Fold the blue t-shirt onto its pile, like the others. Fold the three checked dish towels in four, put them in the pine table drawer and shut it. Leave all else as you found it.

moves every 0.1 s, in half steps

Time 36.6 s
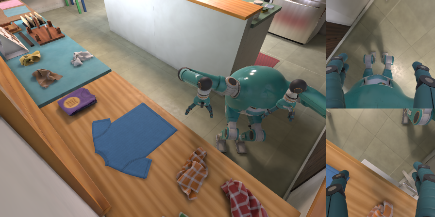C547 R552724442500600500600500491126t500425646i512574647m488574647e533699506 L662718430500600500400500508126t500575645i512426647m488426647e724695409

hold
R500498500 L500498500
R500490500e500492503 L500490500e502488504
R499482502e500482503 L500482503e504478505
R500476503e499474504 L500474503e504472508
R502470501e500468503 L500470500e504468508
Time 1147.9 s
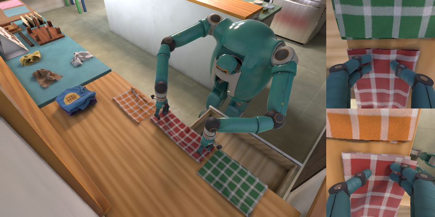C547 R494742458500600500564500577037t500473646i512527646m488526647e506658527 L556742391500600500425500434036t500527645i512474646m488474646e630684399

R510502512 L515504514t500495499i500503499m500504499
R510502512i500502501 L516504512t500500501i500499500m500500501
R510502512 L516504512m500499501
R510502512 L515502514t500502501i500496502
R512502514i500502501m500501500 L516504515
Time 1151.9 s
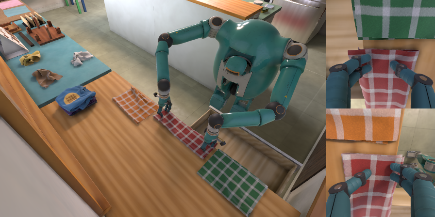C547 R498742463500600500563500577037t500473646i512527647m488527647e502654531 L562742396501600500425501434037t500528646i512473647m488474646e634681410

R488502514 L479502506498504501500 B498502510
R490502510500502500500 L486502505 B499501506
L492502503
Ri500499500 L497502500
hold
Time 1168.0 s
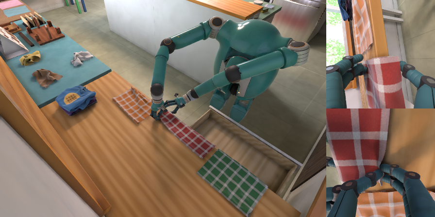C547 R488743454499600500427499431000t500496641i512507644m488507644e505658522 L502749469415544471541590515069t500543646i512458646m488457647e593666463

L503492500t500497500i500503500m500503500e500494490
L504492502t500492499i500507500m500506500e501498487
L504492502t500498500i500503500m500503500
L505492504t500492499i500506500m500506500
L504492502t500499500i500502500m500503500
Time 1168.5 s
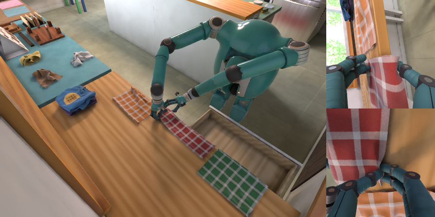C547 R488743454499600500427499431000t500496641i512507644m488507644e505658522 L504746470415544471541590515053t500535645i512464646m488464647e593663460

L504492502t500493499i500506499m500506499
L505492504t500499501i500503500m500503500
L506492505t500493499i500505499m500505499
L506490505t500499501i500502501m500502501
L505490504t500494499i500504500m500505500
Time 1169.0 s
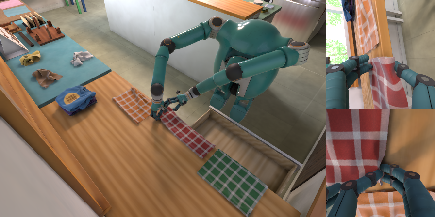C547 R488743454499600500427499431000t500496641i512507644m488507644e505658522 L505744471415544471541590515043t500530645i512469646m488469646e592660459

L504492502t500485496i500512498m500512498
L504496502t500499500i500501500m500501500
L504496502t500494499i500506499m500506499
L502494503497500500500t500505502i500497501m500498501
L501496502t500499500i500501500m500502500
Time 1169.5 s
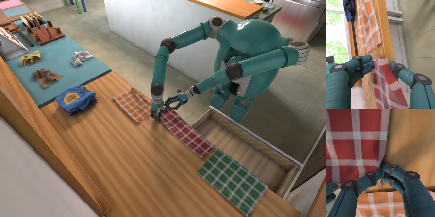C547 R488743454499600500427499431000t500496641i512507644m488507644e505658522 L506742472415544470541590514031t500523644i512475646m488476646e592658459

L501498502500500500500t500504502i500499501m500499501
hold
Lt500502501
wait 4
Lt500497499i500502500m500502500
L500502500t500489497i500507498m500508498
L500504500t500495500i500504500m500505500
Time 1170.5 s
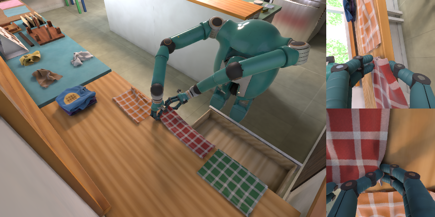C547 R488743454499600500427499431000t500496641i512507644m488507644e505658522 L506742472415544470541590514024t500520644i512478646m488479646e592658459

L500504500t500497501i500504501m500504501
L502504499t500499501i500502501m500503501
Lt500496500i500504500m500505500
L499504498t500497500i500505500
L499504498t500489496i500509497m500509497
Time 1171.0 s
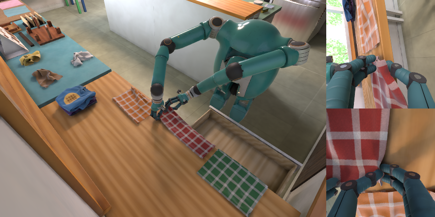C547 R488743454499600500427499431000t500496641i512507644m488507644e505658522 L507743471415544470541590514016t500517645i512483646m488484647e592659459

L501506502t500479490i500517493m500517493
L503506500t500473485i500522490m500522490
Lt500480489
L502504499m500516493
hold
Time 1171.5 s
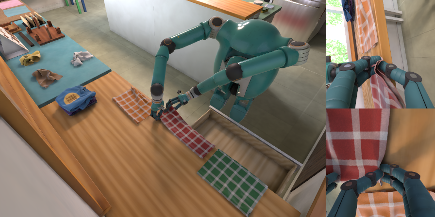C547 R488743454499600500427499431000t500496641i512506644m488507644e505658522 L507744471415544470541590514000t500504641i512493643m488493644e592660459

L501502502i500515493
Lt500482489m500517492
Li500516493
hold
hold
Lt500481489
hold
hold
Li500516492m500518491
Lt500481488
Li500517492
hold
Lt500480488
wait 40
R501500502500506497500 L500496500507496503500
R501492502499512496500 L500488500512492503500
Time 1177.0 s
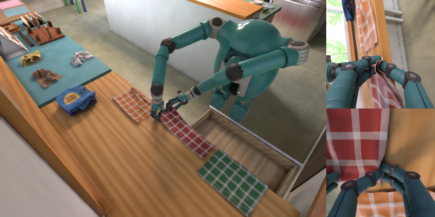C547 R488743455500600500426500433000t500496641i512506644m488507644e505658522 L507744471415544470540590516000t500504642i512493644m488494644e592660459

R502484499499516498500i500482491 L502482499515490504500
R502476496499516498500t500520488 L502476496516488506500
R502472496499522498500 L504472495519486506500
R504470495498530497500m500482491 L504468495523484508500
R509468491498532497500i500482491 L507468493525482511500
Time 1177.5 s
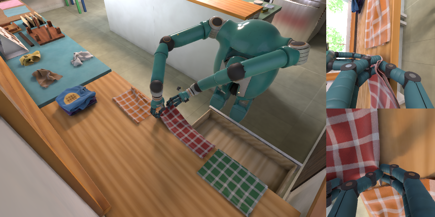C547 R489737454502600498414500448000t500496642i512506645m488506645e504655524 L508737470416544467532587536000t500504642i512493644m488494644e592656454

R510466490498532497500 L510470490527480510500
R512466486498532497500 L513468488527480510500
R514468485499532496500t500521487i500481490 L514468485527480510500
R516470484500532497500 L516470484528480512500
R518470480499530498500 L519472482528480512500e507480473
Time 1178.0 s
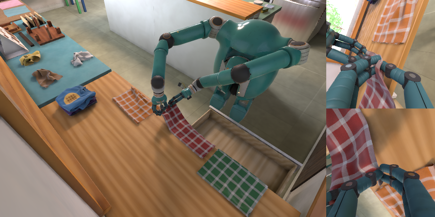C547 R492728450504600495403502477000t500496642i512506645m488506645e504650523 L511728467418544463514577562000t500504641i512493644m488494645e594652445

R519472479498530497500 L520472480525482511500e505470479
R521472478498532497500 L522472479525482511500e507474475
R523474474498532497500 L524474475527480510500e510476473
R525476472498532497500 L526476474527480510500e510472476
R525474472498532497500 L526476474525480511500e512478472
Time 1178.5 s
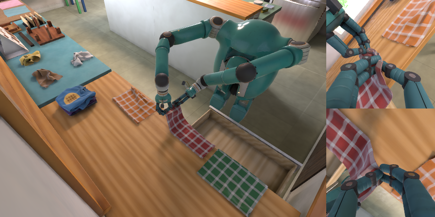C547 R499720444504600492400505506000t500496642i512506645m488506645e504647521 L517720460420545460494560580000t500504641i512493644m488493645e596644438

R526476471498532497500 L527480473525480511500
R527480469498532497500 L529482469525480511500
R529480465498532497500 L531480468525480511500m500519490
R531482465498532497500 L532482469527480510500
R530484466498532497500 L534486468527480510500
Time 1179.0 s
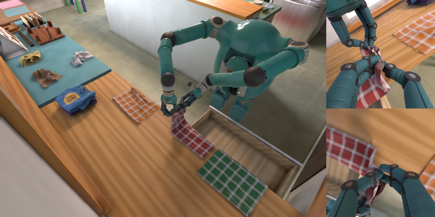C547 R506715436505599489406508533000t500496642i512506645m488506645e507645515 L524715452423546456474540588000t500504641i512493644m488493645e603643427

R530486463496530495500 L534488468527480513500i500518491
R530488463496530495500 L533490467524480512500
R527492469498526497500 L527494473521484509500
R519492474499520498500 L523496481516488506500t500480488
R515494479499516498500 L520498483514488505500
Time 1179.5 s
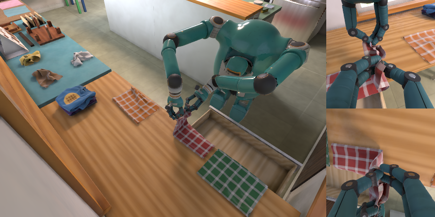C547 R514712427505599486419513557000t500497642i512506645m488506645e510644509 L533712443426548453455516588000t500504642i512493644m488493645e611645417

R513496481499516498500 L517498486512490506500
R515498479497516500500 L517498486512490506500e517502486
R515498479496516498500 L519500486514490505500e517498486
R515498479498516497500 L521500485514490505500t500480487m500520489e517498486
R515500479499516498500m500482490 L520502483514490505500e517498486
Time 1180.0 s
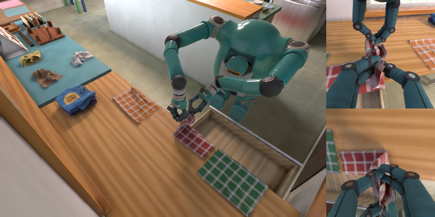C547 R519711422505599484428515568000t500497642i512506645m488506645e512644505 L538711438428549452445502584000t500504642i512493644m488493645e616645413

R514498478499516498500 L518502484514490505500e515498487
R515498477496516498500 L518502484514490505500e513496488
R516500478496516498500 L519502486514490505500e513496488
R514500478499516498500 L519502486512490506500e516496488
R514498478499516498500 L519502486512490506500e515496489
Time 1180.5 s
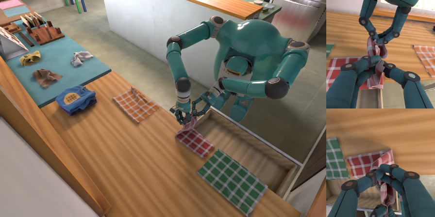C547 R524711417505598482439517578000t500497642i512506645m488506645e515644501 L542711433429550450438489577000t500504642i512493644m488493645e620644409

R515500479498516497500 L520504483514490505500e515494489
R515504479496516498500 L518504484512490503500e515494489
R515502479496518498500 L518504484512490503500e515494489
R514502478499518498500 L518504484514490505500e515494489
R514504478499516498500 L519506486512490506500e513494491
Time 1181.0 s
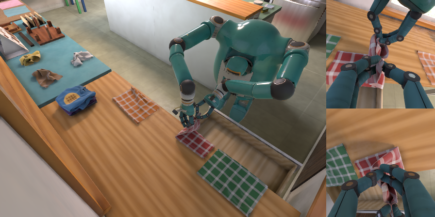C547 R528711412504598480453520586000t500497642i512506645m488506645e519645497 L547711427432552449431477569000t500504642i512493644m488493645e624642406

R515504479496516498500 L517506486512490506500e513494493
R513504481496516498500 L517506486512490506500e513492493
R513506481498516497500 L518506487514490505500e513492493
R512506479498516497500 L517506486514490505500e511492492
R514506478497516500500 L517508486512488506500e511494495
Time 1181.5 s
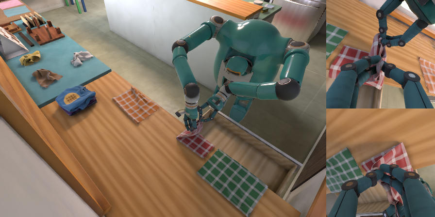C547 R533712407504597477466523591000t500497642i512506645m488506645e522646493 L551712423433553447426465558000t500504642i512493644m488493645e628640404

R513506481497516500500 L518508487512490506500e511494495
R508502487 L511504495507494503500
hold
hold
L501502504502502499500
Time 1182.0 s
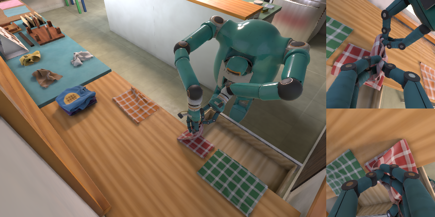C547 R535713405503597476472524593000t500497642i512506645m488506645e524646491 L554713420435554446424460552000t500504642i512493644m488493645e629639403

hold
hold
hold
R509502486499516496500 L510510490511492502500
R521506475501528492500 L521516478521482505500
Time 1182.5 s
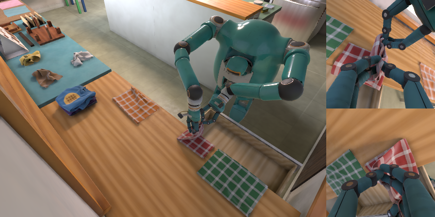C547 R536714404504597476477524594000t500497642i512506645m488506645e525647491 L554714419436555447424458549000t500504642i512493644m488493645e631640402

R525508472501526494500 L524516475521484505500
R518508477498520497500 L519514482516488506500
R512510482498516497500 L513512488512488506500
R508510484498516497500 L513512491512488506500
R508510484496516498500 L513512491512490506500
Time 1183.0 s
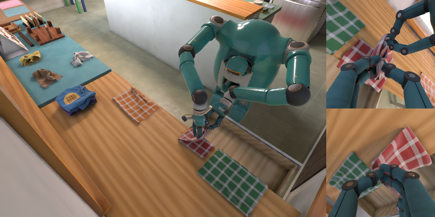C547 R541716399504597476496525597000t500497641i512506645m488507645e531649486 L559717413440559446421447531000t500504642i512493644m488494645e638644399

R512510482496516498500 L513512491512490506500
R510510483498516497500 L513512491514490505500e514506495
R508510484496518495500 L513512491514490505500e512502496
R508512484496518495500 L511514492512488506500e510502497
R508512484496516498500 L511516492512488506500e508502497
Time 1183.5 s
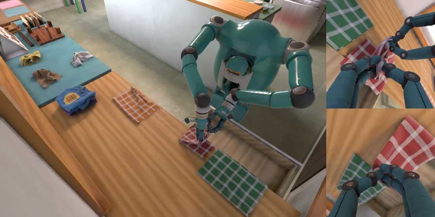C547 R545719395503596473511527596000t500498641i512506645m488507645e534651484 L562720410442560446422439516000t500504642i512493644m488494645e642646397

R508512484496516498500 L513516493512490506500e508500497
R508512484496516495500 L513516493512490506500e508500497
R507512485496516495500 L511516495512488506500e506502498
R507512485498518497500 L509516496514488505500e506504498
R507512485496518498500 L510516497514490505500e508504497
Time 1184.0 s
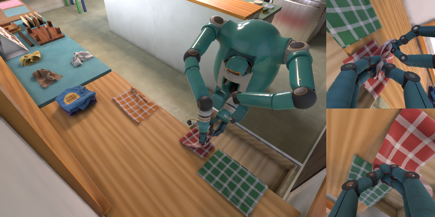C547 R547722392503596471526528593000t500498641i512506645m488508645e538653482 L565723406444562445426433500000t500504642i512493644m488494645e644646397

R506514488495516496500 L510516497512490506500e506506498
R506514488496516495500 L509516499512490506500e506508498
R505512486496518495500 L508516497512490506500e509510499
R505514486495518496500 L508518497512488506500e509512499
R503514488495516496500 L507518500514488505500
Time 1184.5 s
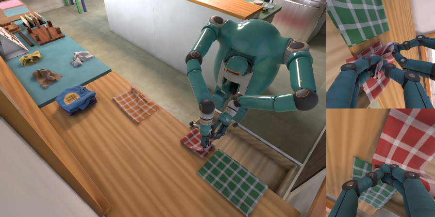C547 R550726389502595468540529587000t500498641i512507645m488509645e540655481 L567727403446564445431429485000t500504642i512493644m488494645e646648396

R503514488496516495500 L507518503514490505500
R502514489496518495500 L507516503512490506500
R502514489495518496500 L505518504512488506500
R500512490495516496500 L504518505512490506500
R500508493 L503514508
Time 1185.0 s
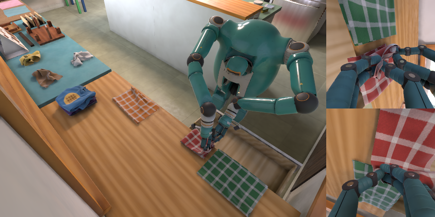C547 R551730388501594465553529580000t500499641i512507645m488510646e542658480 L569731402449566445439427469000t500504642i512493644m488494645e648653396

L503508508504500499500
L501504509
hold
R498496494498502501500 L501502512
R498492494499490506500 L501498512498508497500
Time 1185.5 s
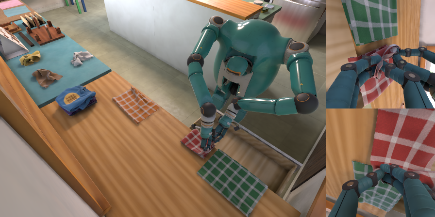C547 R551730388501594465553529580000t500499641i512507645m488510646e543658480 L569731401449566445439427468000t500504642i512493644m488494645e649653396

R496486495501478512500 L501492512493512493500
R496484495502474513500 L499490513491514491500
R496484498502472513500 L499490513491514491500
R496484498502472513500 L498488511491514491500
R494484499502472513500 L497486510490514493500
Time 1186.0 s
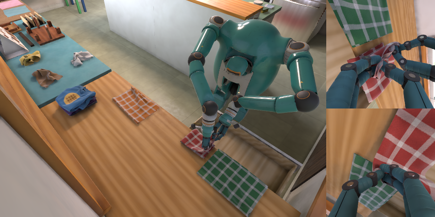C547 R551726388499595468527531591000t500498641i512506645m488509646e543656479 L568727403447565445432429482000t500504642i512493644m488494645e647649396

R496484501504472512500 L497486510490514493500e488478501
R494484502505472514500 L497488510491514491500
R494484502503470515500 L496486508491514491500
R496484501502470513500 L496486508490512493500
R494484502504470512500 L496484508490512493500
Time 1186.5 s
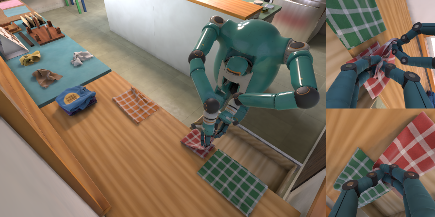C547 R550722389496595471501529596000t500499641i512506645m488509646e544652478 L567724404446563445427432494000t500504642i512493644m488494645e645644396

R494482505504470512500 L494484509491510494500
R492482506504470512500 L494482509492510496500
R492482506503470510500 L494482509494510495500
R490482507503470510500 L494482509493510493500
R491482509504470512500 L493482510491508494500
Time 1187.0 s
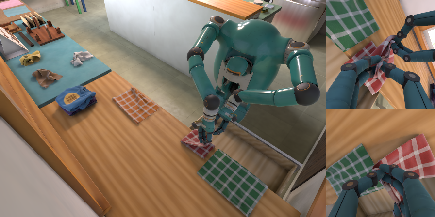C547 R548717391494596473469524592000t500499641i512506645m488509645e541649479 L566718407444562445423437507000t500504642i512493644m488494645e643640397

R491482509505470511500 L493482510492508496500
R490480510505470511500 L493480510492508496500e487476507
R490480510503472510500 L491480509492508496500
R490484510503472510500 L490482510492508496500
R490484510504472509500 L491484511494508495500
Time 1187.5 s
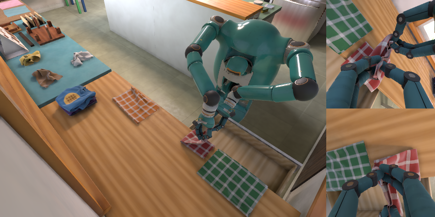C547 R546712393491596474446517582000t500499641i512505645m488509645e539645480 L563714409442560445422440516000t500504642i512493644m488494645e640635398

R490482510506470508500 L491482511491508494500
R489482513507470510500 L489482513492508496500
R488484514505472511500 L488484514492508496500
R487484512504472509500 L488482514492508496500
R487484512506470508500 L489484515492508496500
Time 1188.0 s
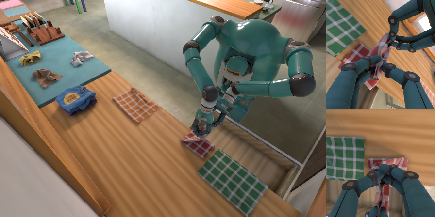C547 R542707397489597477423506563000t500499641i512505645m488508645e536641482 L560709413441559445421446528000t500504642i512493644m488494645e636631400

R488484514506470508500 L488484514492508496500
R488484514504472509500 L488484514492508496500
R486484515504472509500 L486486515492508496500
R486486515506470508500 L487486517492508496500e481480514
R486488515506470508500 L486486515492508496500
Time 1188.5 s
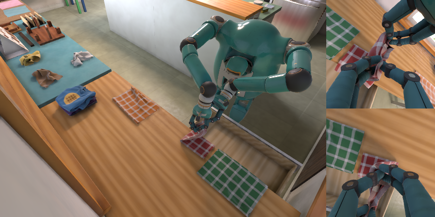C547 R539703401487597479408496539000t500499641i512505645m488508645e532638485 L557705417439557445421451538000t500504642i512493644m488494645e631627403

R485488513506472508500 L486488515491508494500
R486488515506472508500 L484488516491508494500
R484486516506470508500 L486486518492508496500
R483486517507470510500 L486486518492508496500
R484488516509472509500 L486488518492508496500
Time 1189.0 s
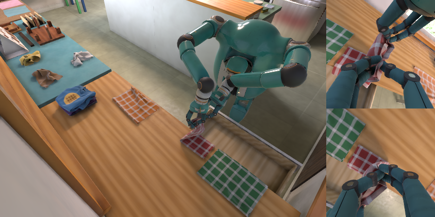C547 R534700405485597481402487512000t500499641i512504645m488508645e528635488 L552701422437555445422458547000t500504642i512493644m488494645e627624407

R483490514507472507500 L486490518492508496500
R484492516506470508500 L484492519492508496500
R483492517506470508500 L483494517492506496500
R483494517507470507500 L484496516492508496500
R484498516507472507500 L487498517492508496500e480490520
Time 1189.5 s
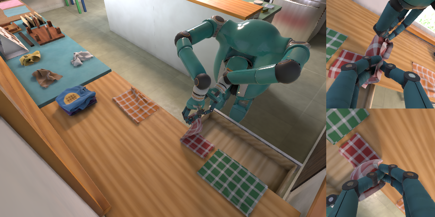C547 R530698410483597483403480484000t500499641i512504645m488508645e525633491 L548699426435554446425465556000t500504642i512493644m488494645e622622411

R485500513507472507500 L487500517492508496500
R485500513507470507500 L484500516492506496500
R485500513507470507500 L486500515491506494500
R486500515507472507500 L489500515491508494500
R486500515507472507500 L487500517492508496500
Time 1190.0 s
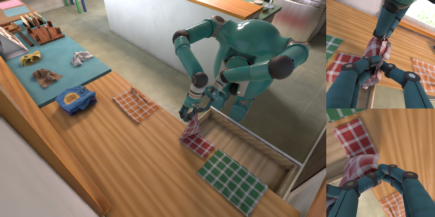C547 R526698414481597486413476457000t500499641i512504645m488508645e522632494 L544699430434552446427474563000t500504642i512494644m488494645e616621415

R486500515507470507500 L484500516492508496500
R484500516509470506500 L486500518490508497500
R481502518509472506500 L484500519490508497500
R480502520506474505500 L481500521491508494500
R476506525506484505500 L477506526489512491500
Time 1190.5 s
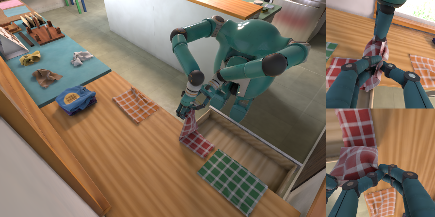C547 R521698419479597487428476435000t500499641i512504645m488508645e519631498 L539699436432551447431483571000t500504642i512494644m488494645e612621420

R472512530506494505500 L472512533485516489500
R466518532506500505500 L470518534481516487500e464502543
R468522531505500506500 L470522534481518487500e464502546
R471524528505500506500 L473524531481518487500
R478524524506502505500 L479524525481518487500
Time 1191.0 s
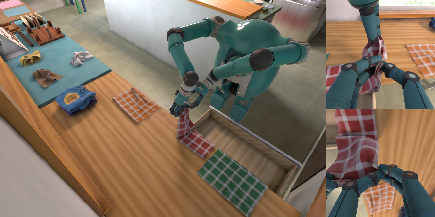C547 R513704427474596493430476433000t500499641i512504645m488508645e515632503 L531705444430550449443504582000t500503642i512494644m488494645e603622431

R480520520506502505500 L482522520481518487500
R483522514506500505500 L486520518482518486500
R490514510 L492512513
R497504502 L498504504496504498500
hold
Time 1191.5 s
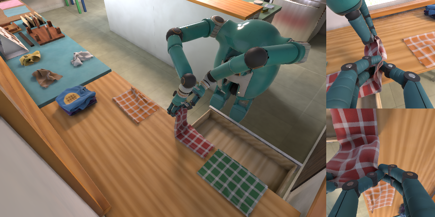C547 R510707430471596496430476433000t500499641i512504645m488508645e514633503 L529708447429550451452517586000t500503642i512494644m488494645e599623437

hold
hold
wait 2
R505494496507502507500 L503494498505494504500
R509488491515502514500 L506486495511488509500
R510486490520502518500 L509482491513488511500
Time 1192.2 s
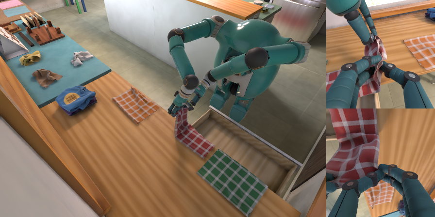C547 R511706430467594501430476432000t500499641i512504645m488508645e517633499 L529707447429549449448512585000t500503642i512494644m488494645e600623435

R510488493520502518500 L509482491511488512500
R510488493519502516500 L507482493511488512500m500519490
R508488494518502514500 L505482494510488510500
R506492495511500509500 L504488495
L502498499501498502500
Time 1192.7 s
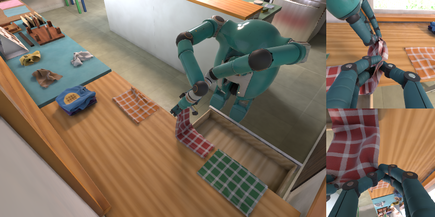C547 R513703428455588516432478430000t500499641i512504645m488508645e527632489 L531703445430547447440500580000t500503642i512494644m488494645e602623432

R498500501501500502500 L500500500
R498500501
hold
hold
hold
B500502500
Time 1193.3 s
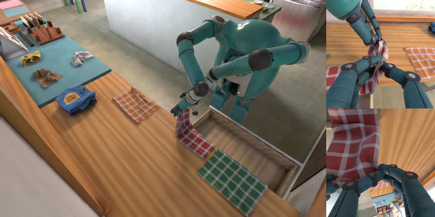C547 R513702428454587517432478430000t500499641i512504645m488508645e527632489 L531703445430547447439500580000t500503642i512494644m488494645e602623432

B501507500
B502514500
B503521500
B504527500
B504530500
